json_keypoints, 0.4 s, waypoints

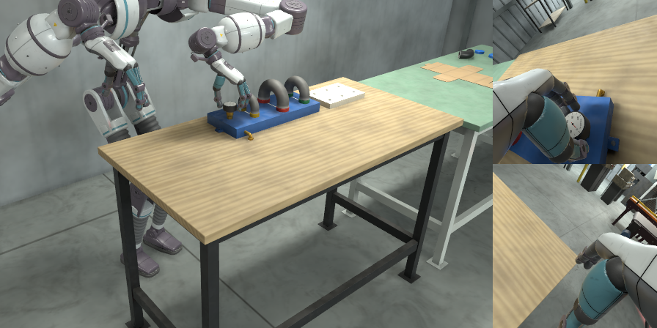R 461 -519 1130, 0 0 -100, 100 0 0, 119, tips 21 -14 152, 30 130 154, 6 130 155. L 480 -15 947, 0 -4 -100, -94 -35 1, 56, tips 21 -20 153, 34 -96 154, 9 -96 154. Base. Camera 1452 -1442 1640, -47 74 -48, 84 54 2
{"right": {"points": [461.0, -518.9, 1249.7, 391.4, -519.1, 1129.8, 530.4, -519.1, 1129.6], "thumb": [21.3, -13.6, 151.9], "index": [30.0, 129.6, 153.6], "middle": [5.7, 130.3, 154.5]}, "left": {"points": [480.1, -9.8, 1066.6, 444.7, -28.1, 947.2, 515.8, -1.7, 946.2], "thumb": [21.4, -19.7, 152.8], "index": [33.5, -95.8, 154.2], "middle": [8.7, -96.0, 154.2]}, "base": [0.0, 0.0, 0.000]}

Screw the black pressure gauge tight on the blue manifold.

{"right": {"points": [461.0, -519.0, 1249.7, 391.6, -519.1, 1129.7, 530.6, -519.1, 1129.8], "thumb": [21.2, -13.5, 151.9]}, "left": {"points": [478.4, -13.3, 1067.4, 454.6, -36.7, 947.5, 504.7, 6.9, 947.4], "thumb": [21.3, -20.6, 152.9], "index": [33.5, -88.7, 154.2], "middle": [8.7, -87.2, 154.2]}, "base": [0.1, 0.1, 0.000]}
